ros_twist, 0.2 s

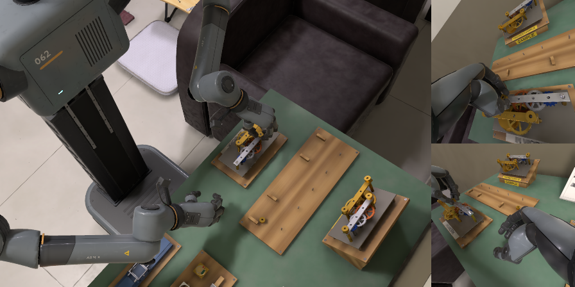R 440 20 63, -39 55 -74, 90 41 -16, 30, tips 17 23 123, 26 70 125, 6 70 125, -15 71 121. L 441 255 88, 3 2 -100, -86 -51 -4, 6, tips 18 -35 122, 24 -57 124, 6 -57 124, -13 -40 64. Base. Camera 793 -230 1158, -35 32 -88, 75 66 -7

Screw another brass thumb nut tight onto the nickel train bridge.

right_twist: {linear: {x: 0.001, y: -0.004, z: 0.000}, angular: {x: 0.00, y: 0.00, z: 0.00}}
right_gripper: {position: 0.030}
right_thumb: {thumb_x: 0.000, thumb_y: 0.000, thumb_z: 0.000}
right_index: {index_x: 0.000, index_y: 0.000, index_z: 0.000}
right_middle: {middle_x: 0.000, middle_y: 0.000, middle_z: 0.000}
right_ring: {ring_x: 0.000, ring_y: 0.000, ring_z: 0.000}
left_twist: {linear: {x: -0.005, y: 0.001, z: 0.002}, angular: {x: 0.01, y: 0.00, z: -1.12}}
left_gripper: {position: 0.000}
left_thumb: {thumb_x: 0.000, thumb_y: 0.000, thumb_z: 0.000}
left_index: {index_x: -0.001, index_y: 0.008, index_z: 0.001}
left_middle: {middle_x: 0.000, middle_y: 0.006, middle_z: 0.002}
left_ring: {ring_x: 0.000, ring_y: 0.000, ring_z: -0.013}
cmd_vel: {linear: {x: 0.000, y: 0.000}, angular: {z: 0.00}}
